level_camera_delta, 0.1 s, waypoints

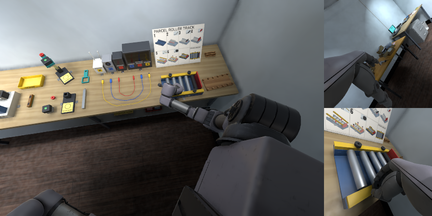R 96 846 469, -1 100 0, 68 1 73, 22, tips 16 28 124, 22 63 125, 5 66 125, -12 42 56, -28 39 51. L -487 627 -348, 4 89 -45, 36 41 84, 96, tips 15 12 123, 26 -105 124, 5 -106 125, -16 -106 122, -40 -102 103. Base. Head -60 68. Camera 924, 0 93 37, 100 0 0

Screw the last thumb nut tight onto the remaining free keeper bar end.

R503498500500594499485t499507498i500496499m500495498r500501500l500501499 L500501500501500500500t500500500 B500500500 E502500
